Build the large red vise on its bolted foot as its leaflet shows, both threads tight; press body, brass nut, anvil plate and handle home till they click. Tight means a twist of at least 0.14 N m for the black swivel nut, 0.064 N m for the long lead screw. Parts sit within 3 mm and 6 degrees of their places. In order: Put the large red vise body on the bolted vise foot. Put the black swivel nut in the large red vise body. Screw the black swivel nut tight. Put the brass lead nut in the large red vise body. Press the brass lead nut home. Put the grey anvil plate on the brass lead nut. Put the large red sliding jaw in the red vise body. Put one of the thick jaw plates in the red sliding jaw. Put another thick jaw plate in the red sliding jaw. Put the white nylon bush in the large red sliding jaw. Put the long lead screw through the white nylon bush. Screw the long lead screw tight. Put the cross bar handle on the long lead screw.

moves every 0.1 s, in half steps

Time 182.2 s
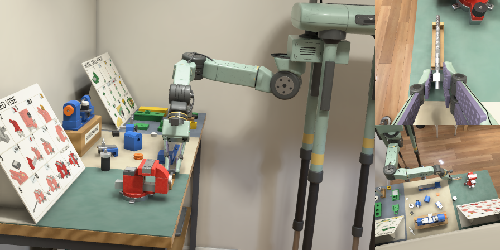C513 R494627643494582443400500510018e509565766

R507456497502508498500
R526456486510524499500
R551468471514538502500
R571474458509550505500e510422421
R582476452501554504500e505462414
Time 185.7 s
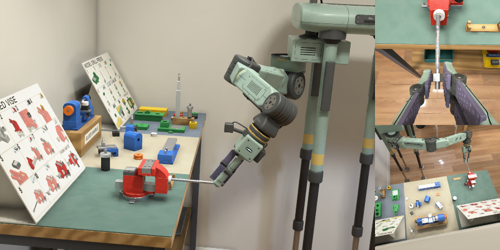C513 R526616591442581505509500600018e546556676

hold
hold
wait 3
R500502500
R504502501
R506502501
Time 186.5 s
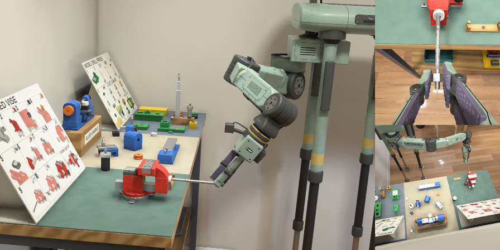C513 R526616591441581505509500600018e546556676

hold
hold
R498500500
hold
R494500501
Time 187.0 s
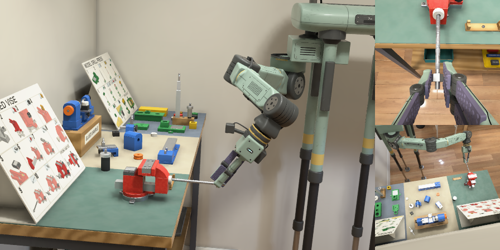C513 R526617591442581505509500600018e546556676

R494500501
R492500501
R490500501
R488500500
R500500500
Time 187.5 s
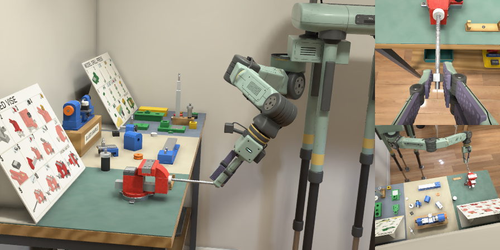C513 R526616591442581505509500600018e546556676

hold
hold
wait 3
R500500500
R504500501502498500500
R506500499
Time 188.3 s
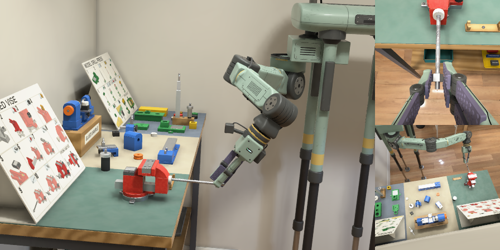C513 R526617591442581505508500600017e546556677

R504498499
R498498500
R494500501
R494500501
R494500501
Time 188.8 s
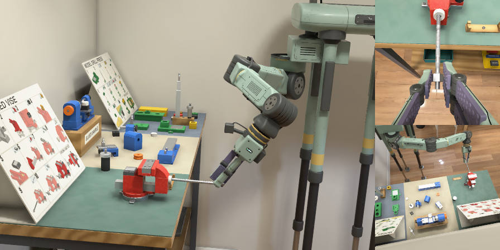C513 R526616591442581505508499600017e546556676

R490500501
R488500500
R500500500
hold
hold
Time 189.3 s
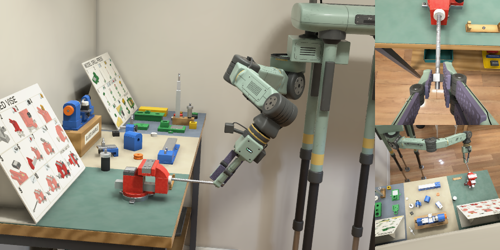C513 R526616591442581505508500600017e546556676

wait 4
R502500502498500500500
hold
hold
R498500500
R496502499
